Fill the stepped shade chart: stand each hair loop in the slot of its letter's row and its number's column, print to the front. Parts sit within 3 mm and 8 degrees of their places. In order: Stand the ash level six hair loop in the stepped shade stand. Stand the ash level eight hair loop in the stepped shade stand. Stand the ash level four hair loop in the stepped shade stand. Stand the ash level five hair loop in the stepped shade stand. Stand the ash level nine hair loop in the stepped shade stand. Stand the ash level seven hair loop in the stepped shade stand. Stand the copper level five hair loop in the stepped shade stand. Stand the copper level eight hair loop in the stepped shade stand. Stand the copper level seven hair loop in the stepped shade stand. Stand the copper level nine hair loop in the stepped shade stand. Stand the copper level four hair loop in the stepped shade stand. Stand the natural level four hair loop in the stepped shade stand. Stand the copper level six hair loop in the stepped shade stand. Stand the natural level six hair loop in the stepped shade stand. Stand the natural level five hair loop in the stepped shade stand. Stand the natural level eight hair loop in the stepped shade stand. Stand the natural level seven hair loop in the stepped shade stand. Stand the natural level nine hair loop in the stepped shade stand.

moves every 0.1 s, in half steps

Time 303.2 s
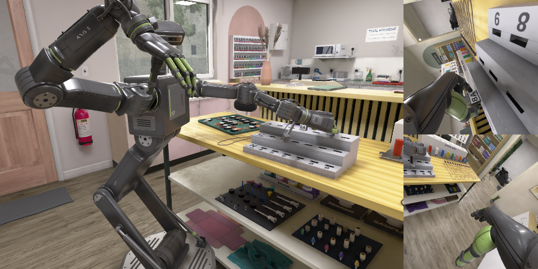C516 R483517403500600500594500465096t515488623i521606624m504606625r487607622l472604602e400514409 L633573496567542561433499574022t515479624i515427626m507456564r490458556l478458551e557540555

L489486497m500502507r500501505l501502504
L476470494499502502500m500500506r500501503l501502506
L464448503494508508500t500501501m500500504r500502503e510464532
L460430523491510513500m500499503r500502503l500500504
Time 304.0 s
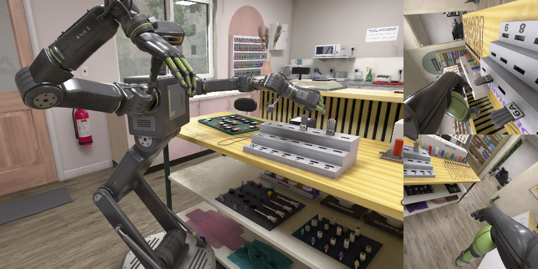C516 R483517403500600500594500465096t515488623i521606624m504606625r487607622l472604602e400514409 L622553508568556548443498582025t515481624i515426626m507456574r490461565l478461559e560529579

L489498610491510515500e485500618
L494512611491510515500e475508618
L493520609491510515500e464512617
L491526608493508514500e459512604
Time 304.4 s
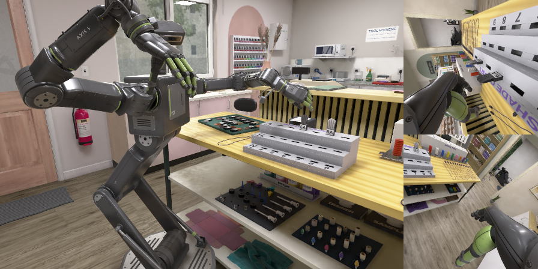C516 R483518403500600500594500465096t515488623i521606624m504606625r487607622l472604602e400514409 L620555531565565539451498587026t515481624i515425626m507456574r490460566l478461559e554531606

L491524608493508512500e451510597
L490524606493508512500
L490524606493506512500
L490526606495506512500
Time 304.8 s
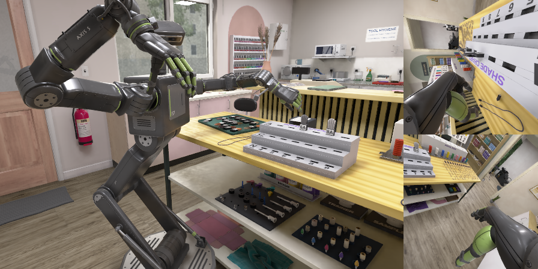C516 R483517403500600500594500465096t515488623i521606624m504606625r487607622l472604602e400514409 L617561554561573531456499590026t515481624i515425626m507456574r490460566l478461559e542533626

L490526604495506512500
L492526603495506512500
L490528604495504512500
L489528602495504512500
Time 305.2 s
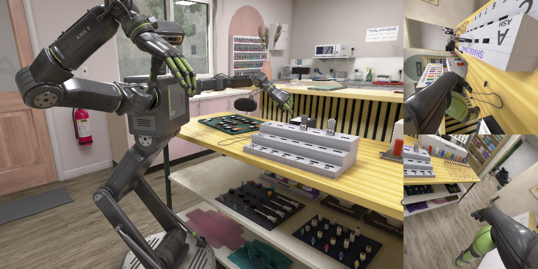C516 R483517403500600500594500465096t515488623i521606624m504606625r487607622l472604602e400514409 L615567574557578526460498591026t515481624i515425626m507456574r490460566l478461559e527534640

L489528602494504510500
L489528602496504509500
L489528602496504509500
L489526602496504509500
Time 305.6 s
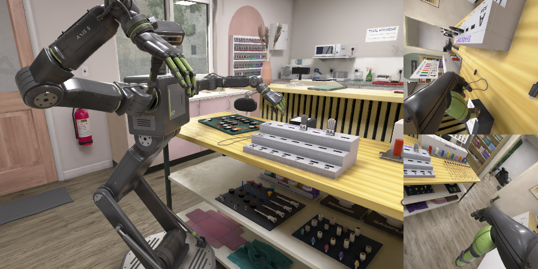C516 R483517403500600500594500465096t515488623i521606624m504606625r487607622l472604602e400514409 L612573597552583522462499593026t515481624i515425626m507456574r490460566l478461559e514533648

L489528602496504509500
L491530600496502509500
L491530600496502509500
L490530598496502509500
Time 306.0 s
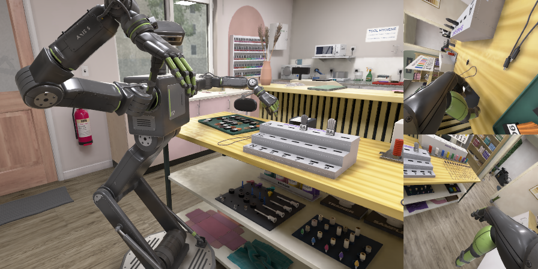C516 R482517404500600500594500465096t515488623i521606624m504606625r487607622l472604602e400514409 L609581622545587517464500593026t515481624i515425626m507456574r490460566l478461559e508532650

L490528587498502509500
L492524574500502506500
L497514544
L499504513
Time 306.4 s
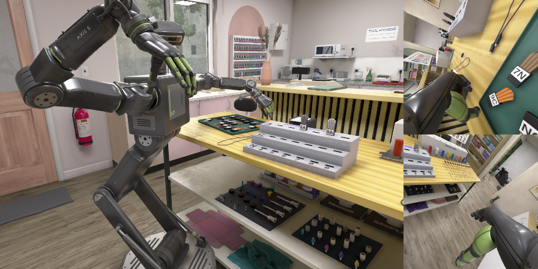C516 R482517404500600500594500465096t515488623i521606624m504606625r487607622l472604602e400514409 L607586638542590516465500594026t515481624i515425626m507456574r490460566l478461559e508532650

hold
hold
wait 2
L501498498
hold
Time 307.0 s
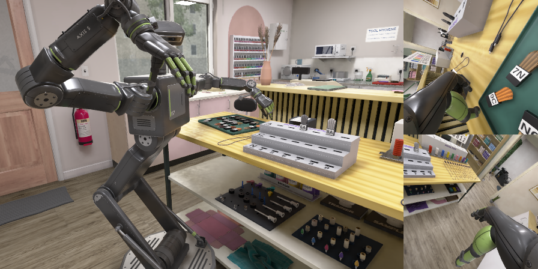C516 R482517404500600500594500465096t515488623i521606624m504606625r487607622l472604602e400514409 L607587638542590516465499594026t515481624i515425626m507456574r490460566l478461559e508532650

L501498496
hold
L501500498
hold
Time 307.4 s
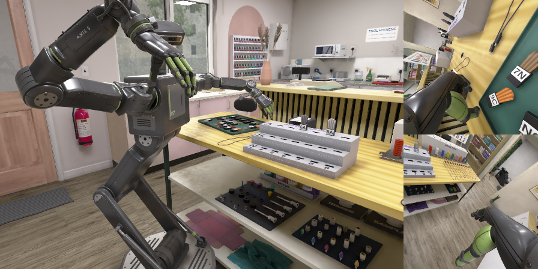C516 R482517404500600500594500465096t515488623i521606624m504606625r487607622l472604602e400514409 L607587638542589516466499594026t515481624i515425626m507456574r490460566l478461559e508532650

B498501500
B491505499
B479512498
L495498505498500500500 B467520498
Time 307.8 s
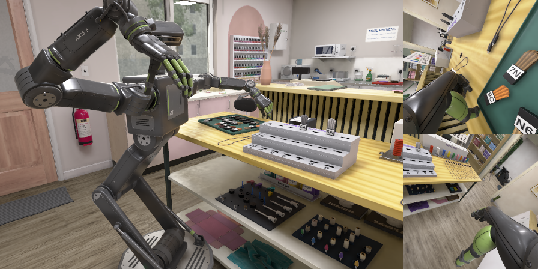C516 R480518405499600501594501465096t515488623i521606624m504606625r487607622l472604602e396514413 L605587639541590516466499594026t515481624i515425626m507456574r490460566l478461559e505532654

B457525497
L493498512 B451529497
B448530497
B450529497
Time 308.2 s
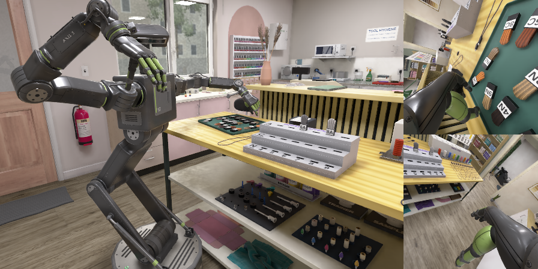C516 R462517426500600500593500464096t515488623i521606624m504606625r487607622l472604602e380514432 L589586659541590515466500594026t515481624i515425626m507456574r490460566l478461559e491532672

B454527496
B462523497
B471517498
B483510499
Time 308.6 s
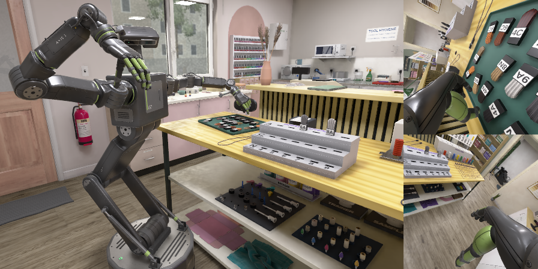C516 R448517442500600500593500463096t515488623i521606624m504606625r487607622l472604602e367514448 L578587674542590514467500595026t515481624i515425626m507456574r490460566l478461559e480533687

hold
hold
hold
hold
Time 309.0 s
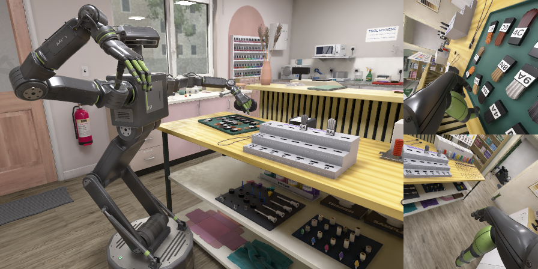C516 R449518441500600500593501463096t515488623i521606624m504606625r487607622l472604602e366514449 L578587673541590515468499595026t515481624i515425626m507456574r490460566l478461559e479533688

hold
hold
hold
hold
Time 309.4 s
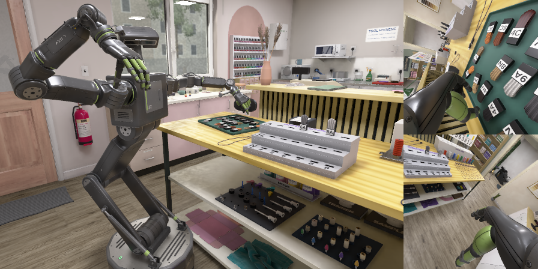C516 R448517443500600500593500463096t515488623i521606624m504606625r487607622l472604602e365514449 L577587674542590514467500595026t515481624i515425626m507456574r490460566l478461559e479533688

hold
L498496509
L496496524
L493510535498500500500
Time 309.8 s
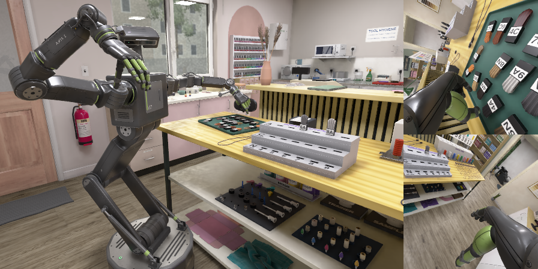C516 R448517442500600500593500463096t515488623i521606624m504606625r487607622l472604602e365514449 L577586677542590514468500595026t515481624i515425626m507456574r490460566l478461559e479532689

L494526539499498502500
L496532526
L498530509500500502500
L500518502
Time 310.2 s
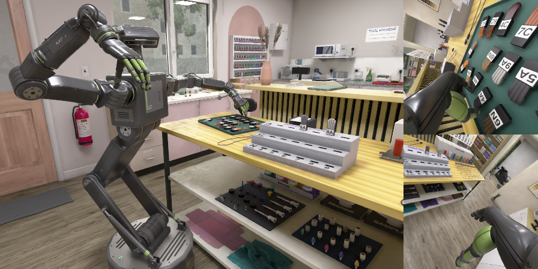C516 R448517443500600500593500463096t515488623i521606624m504606625r487607622l472604602e365514449 L576593682540590514467500594026t515481624i515425626m507456574r490460566l478461559e480533688

hold
hold
hold
hold
L500510498
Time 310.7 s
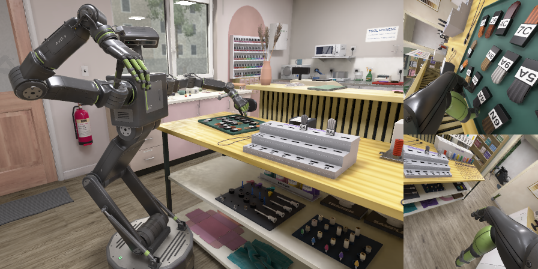C516 R448517442500600500593500463096t515488623i521606624m504606625r487607622l472604602e365514449 L576594682540590514467500594026t515481624i515425626m507456574r490460566l478461559e480533688

L499522496500498502500
L499528496
L501524498
L501516498
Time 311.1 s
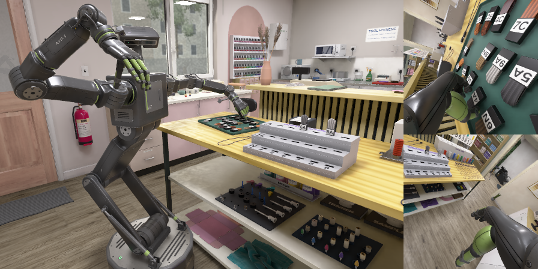C516 R448517442500600500593500463096t515488623i521606624m504606625r487607622l472604602e365514449 L576599682539591515466500594026t515481624i515425626m507456574r490460566l478461559e481534688

L500510498t500495500i500506500
L500506498
Lt500495500i500506500
Lt500496500i500506500
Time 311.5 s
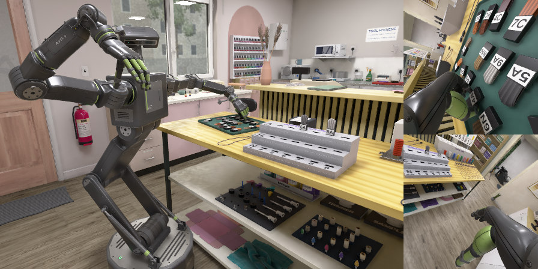C516 R448517442500600500593500463096t515488623i521606624m504606625r487607622l472604602e365514449 L576601682539591515466499594018t515477624i515430626m507456574r490460566l478461559e482534687

L500498500t500496500
Lt500500499i500502500
Lt500496499i500505499
Lt500491498i501509497m500500497r500499498l501499498
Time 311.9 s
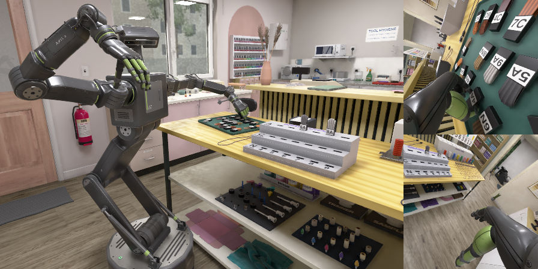C516 R448517442500600500593500463096t515488623i521606624m504606625r487607622l472604602e365514449 L576601682539591515466499594017t515476624i515432626m507456574r490460566l478461559e482534687

Lt501488498i502512497r500500497
L500496498m500500497l501499497
L500480494500498502500t501488497m500500497r500500497
L498462486502494508500m500500497r500500497l500500498
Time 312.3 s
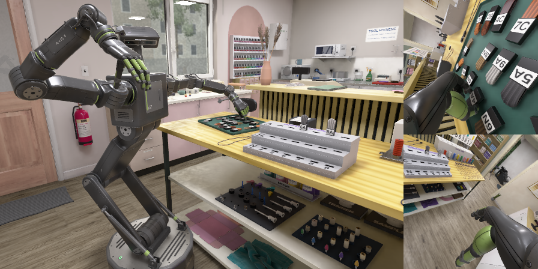C516 R448517443500600500593500463096t515488623i521606624m504606625r487607622l472604602e365514449 L576598681538591515465499594015t515474624i516433626m507456570r490460562l479460556e481534687

L492454463506486515500i501512497m500500497l500500498
L488452439511480518500m500500497r500500497l500500498
L485464417510476514500
L481480404506474509500m500500497r500499497l500499498
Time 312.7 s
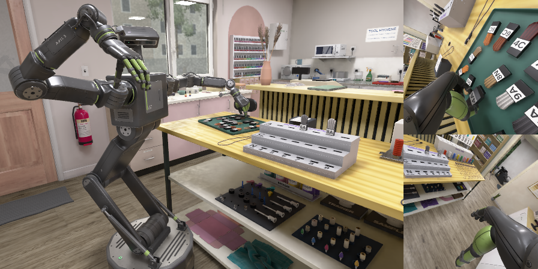C516 R448517442500600500593500463096t515488623i521606624m504606625r487607622l472604602e365514449 L573590670526593525454490588015t515474624i515433626m507456566r490460559l479460554e479532688

L480496398502474500500
L480508400498474492500
L478520413494474485500m500499498r500499498l500499498
L476532430491476480500
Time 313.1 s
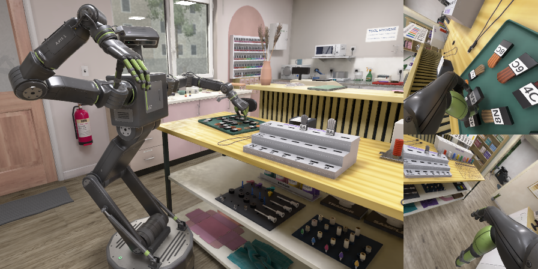C516 R448517442500600500593500463096t515488623i521606624m504606625r487607622l472604602e365514449 L568593647527592529435495576015t515474624i515433626m507455564r490459557l478458552e478531689

L483538457490484484500
L491538480493492489500r499498499
L499524494
hold
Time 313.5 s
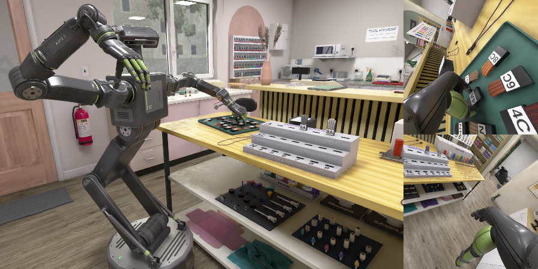C516 R448517442500600500593500463096t515488623i521606624m504606625r487607622l472604602e365514449 L566599642532591527431503573015t515474624i515433626m507455563r490457556l478458551e477531689

hold
L500500500
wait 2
L500502500
L500506500
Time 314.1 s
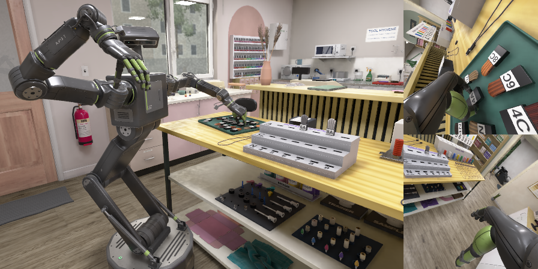C516 R448517442500600500593500463096t515488623i521606624m504606625r487607622l472604602e365514449 L566599643532591527431503573015t515474624i515433626m507455563r490457556l478458551e477532689

L500508500
L500506500
L502506500
L500498500
